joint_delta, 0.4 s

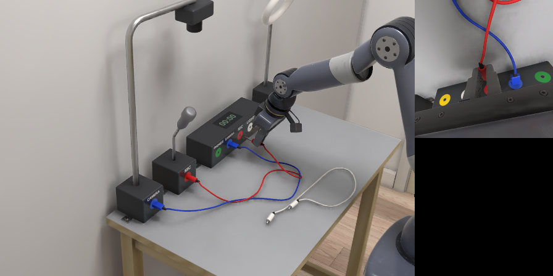R joints 7 36 86 4 38 -11, 592 -58 49, 35 0 -94, -1 100 0, 12. Torso joints 392. Base. Camera -121 1221 996, 48 -69 -54, -81 -58 2

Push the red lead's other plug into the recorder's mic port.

R502523460502515498488 B500500500
